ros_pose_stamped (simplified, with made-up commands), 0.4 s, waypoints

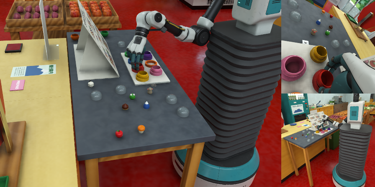R 564 -113 858, 0 0 -100, 74 67 0, 41, tips 16 17 124, 24 74 125, 6 74 125, -10 43 56, -22 42 51. Base. Camera 1105 940 1463, -40 -74 -55, -90 44 5
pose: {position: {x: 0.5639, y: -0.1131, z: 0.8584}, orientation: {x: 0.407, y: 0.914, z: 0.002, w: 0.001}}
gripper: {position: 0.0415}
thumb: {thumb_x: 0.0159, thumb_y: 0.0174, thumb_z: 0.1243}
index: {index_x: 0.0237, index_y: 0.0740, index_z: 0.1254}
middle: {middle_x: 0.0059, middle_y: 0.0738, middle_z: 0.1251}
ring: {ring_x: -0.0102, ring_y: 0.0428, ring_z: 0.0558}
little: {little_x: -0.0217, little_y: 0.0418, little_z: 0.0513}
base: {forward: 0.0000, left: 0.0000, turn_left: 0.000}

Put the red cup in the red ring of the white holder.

pose: {position: {x: 0.5639, y: -0.1131, z: 0.8584}, orientation: {x: 0.407, y: 0.913, z: 0.000, w: 0.001}}
gripper: {position: 0.0516}
thumb: {thumb_x: 0.0157, thumb_y: 0.0111, thumb_z: 0.1245}
index: {index_x: 0.0238, index_y: 0.0798, index_z: 0.1256}
middle: {middle_x: 0.0060, middle_y: 0.0797, middle_z: 0.1254}
ring: {ring_x: -0.0105, ring_y: 0.0423, ring_z: 0.0561}
little: {little_x: -0.0213, little_y: 0.0418, little_z: 0.0513}
base: {forward: -0.0003, left: -0.0005, turn_left: 0.000}
